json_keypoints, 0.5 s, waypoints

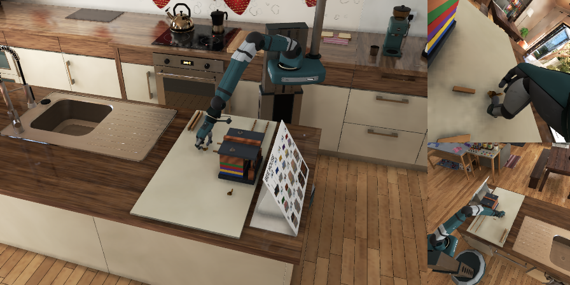R 533 -511 28, 3 -3 -100, 66 -75 4, 15, tips 18 26 107, 17 68 108, 7 43 74. Base. Camera 2126 -507 1227, -81 2 -59, 4 100 -2
{"arm": {"points": [529.7, -507.3, 147.6, 521.6, -497.4, 27.0, 544.7, -523.6, 28.4], "thumb": [17.7, 25.7, 106.9], "index": [17.1, 67.9, 107.5], "middle": [6.6, 43.4, 74.3]}, "base": [0.0, 0.0, 0.000]}

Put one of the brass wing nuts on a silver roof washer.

{"arm": {"points": [529.8, -506.5, 130.0, 521.7, -496.7, 9.4, 544.8, -522.9, 10.8], "thumb": [17.7, 25.6, 107.4], "index": [16.8, 68.0, 107.5], "middle": [6.6, 43.4, 74.4]}}
